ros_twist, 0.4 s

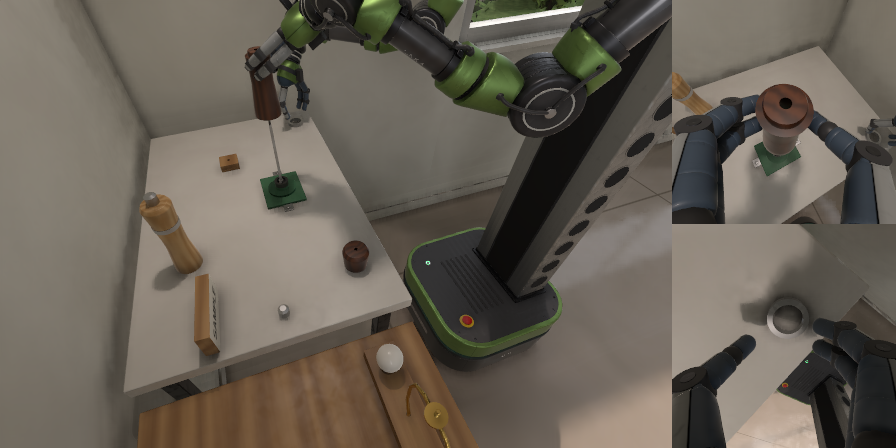R 549 -469 53, 0 0 -100, -79 -62 0, 55, tips 0 -37 146, 12 35 147, -12 35 147. L 655 -157 320, 67 -41 -62, -52 -85 -1, 38, tips 0 28 145, 12 -27 146, -12 -27 146. Base. Camera 724 511 564, -20 -66 -73, -95 32 -3

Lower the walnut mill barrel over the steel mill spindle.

right_twist: {linear: {x: 0.000, y: 0.000, z: 0.000}, angular: {x: 0.00, y: 0.00, z: 0.00}}
right_gripper: {position: 0.055}
right_thumb: {thumb_x: 0.000, thumb_y: 0.000, thumb_z: 0.000}
right_index: {index_x: 0.000, index_y: 0.000, index_z: 0.000}
right_middle: {middle_x: 0.000, middle_y: 0.000, middle_z: 0.000}
left_twist: {linear: {x: 0.001, y: 0.001, z: -0.116}, angular: {x: 0.00, y: 0.00, z: 0.00}}
left_gripper: {position: 0.023}
left_thumb: {thumb_x: 0.000, thumb_y: 0.000, thumb_z: 0.000}
left_index: {index_x: 0.000, index_y: 0.000, index_z: 0.000}
left_middle: {middle_x: 0.000, middle_y: 0.000, middle_z: 0.000}
cmd_vel: {linear: {x: 0.000, y: 0.000}, angular: {z: 0.000}}
